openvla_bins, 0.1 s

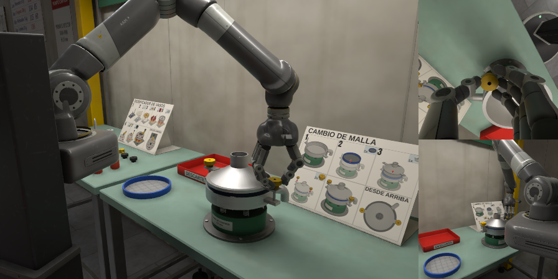R 190 111 938, 2 97 25, -100 3 -3, 32, tips 0 -26 174, 30 19 175, 0 29 178, -30 20 175. Base. Camera 542, -2 -97 -25

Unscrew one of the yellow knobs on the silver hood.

128 128 128 127 84 117 28 128 126 130 128 128 129 128 128 128 128 128 129 128 128 128
